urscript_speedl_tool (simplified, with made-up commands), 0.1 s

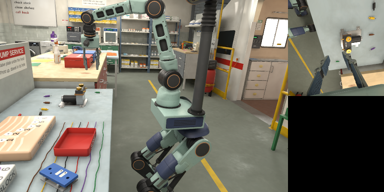R -304 207 1193, -5 96 27, -97 2 -25, 50. Base. Camera 455, 1 31 95, 100 -5 0

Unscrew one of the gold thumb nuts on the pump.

speedl(in_tool([0.028, 0.084, 0.053, 0.08, 0.32, 1.82]), a=5)
rq_move(163)
set_base([0.000, 0.000, 0.00])
